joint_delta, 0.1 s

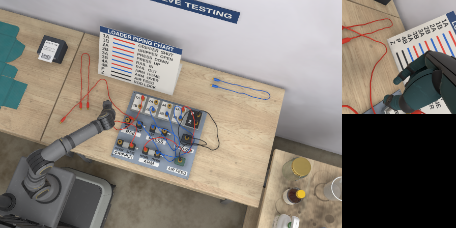R joints 35 17 -1 88 37 58 -82, 495 -200 153, 6 -10 -99, 88 48 0, 12, tips 13 22 104, 13 57 106, 5 36 62. Torso joints 494. Base. Camera 42 -621 1957, 28 7 -96, 30 -95 2

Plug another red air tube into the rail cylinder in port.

R465540462452468445724501t500499500i501501500m500500500 B500500500
